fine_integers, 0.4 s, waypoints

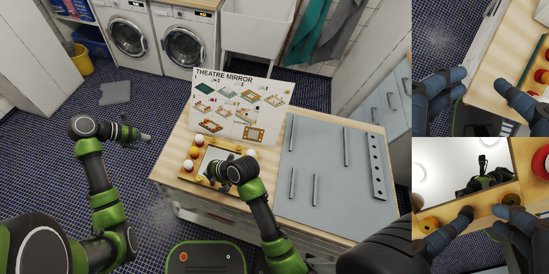R 376 -42 61, 1 1 -100, -54 -84 -2, 27, tips 0 -22 145, 12 22 146, -12 22 146. L 508 250 147, 29 -19 -94, 5 -98 21, 32, tips 0 25 146, 12 -24 147, -12 -24 146. Base. Head 0 57. Camera 100 1 827, 54 0 -84, 0 -100 0
37598,-4246,6103,-30022,8771,-96,2721,0,-2246,14482,1151,2205,14624,-1152,2165,14640,50833,25014,14692,29052,1204,4154,3187,0,2492,14581,1152,-2420,14679,-1151,-2389,14641,0,0,0,11,9998

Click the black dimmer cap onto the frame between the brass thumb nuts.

37335,-4483,3525,-30176,8846,-18,2796,0,-2312,14563,1152,2216,14619,-1152,2271,14636,50930,25032,14631,29080,1231,4192,3171,0,2485,14585,1151,-2426,14673,-1151,-2431,14648,2,7,1,3,9996
